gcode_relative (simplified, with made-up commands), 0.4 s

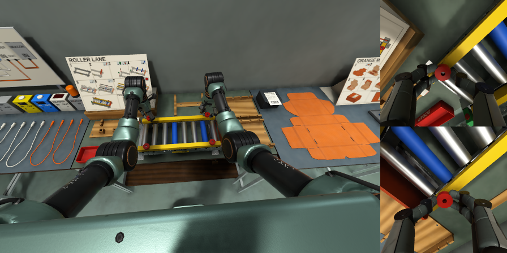R 623 -149 100, -1 0 -100, 66 75 0, 20, tips 0 -19 145, 12 18 146, -12 19 146. L 626 188 99, 0 0 -100, -77 -64 0, 20, tips 0 19 144, 12 -19 146, -12 -16 145. Base. Camera 126 -5 731, 55 -5 -83, -8 -100 0

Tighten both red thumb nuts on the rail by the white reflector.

T1 G91 G1 X-0.4 Y1.5 Z-0.1 A-0.2 B-0.2 C-47.2 S5.2
T1 M100 (thumb) 0.0 -0.5 0.5
T1 M100 (index) 0.0 1.5 1.1
T1 M100 (middle) 0.0 0.9 0.5
T2 G91 G1 X-0.5 Y0.3 Z-0.1 A0.0 B0.0 C-47.2 S5.3
